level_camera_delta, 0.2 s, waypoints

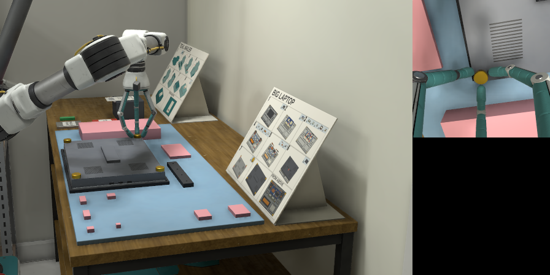R -217 493 1827, 0 100 0, -92 0 38, 27, tips 0 -20 199, 17 11 200, -17 10 199. Base. Camera 553, 0 27 96, 100 -1 0

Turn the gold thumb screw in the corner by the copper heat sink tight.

R501502500500446500497t500502500i497498500m502499500 B500500500
